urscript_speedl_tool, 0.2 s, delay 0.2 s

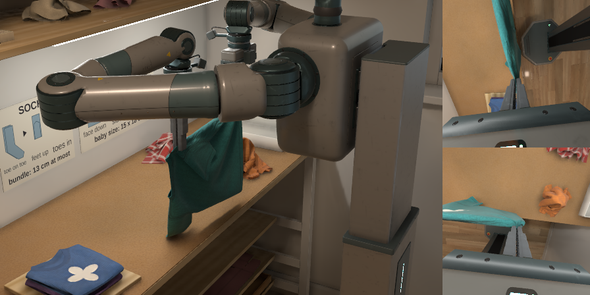R 49 572 1769, 0 100 0, 51 0 86, 3. L -108 593 1493, 0 100 0, 87 1 -49, 4. Base. Camera 892, 0 37 93, 100 1 0

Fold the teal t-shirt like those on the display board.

speedl(in_tool([-0.001, 0.003, -0.008, 0.00, 0.00, 0.00]), a=5) # right
rq_move(243) # right
speedl(in_tool([0.001, 0.002, -0.010, 0.00, 0.00, 0.00]), a=5) # left
rq_move(243) # left
set_base([0.000, 0.000, 0.00])
